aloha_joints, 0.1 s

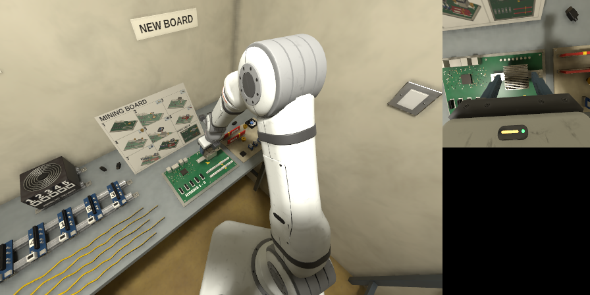R joints -36 28 118 16 16 -30, 476 325 77, 20 25 -95, 78 -63 0, 66. Torso joints 524. Base. Head 11 51. Camera -2 165 694, 62 12 -78, 20 -98 0
[-0.630, 0.487, 2.061, 0.283, 0.287, -0.521, 0.60, 0.524, 0.000, 0.000, 0.000, 0.199, 0.887]

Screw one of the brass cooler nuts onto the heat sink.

[-0.625, 0.481, 2.063, 0.285, 0.289, -0.532, 0.60, 0.524, 0.000, 0.000, 0.001, 0.198, 0.886]
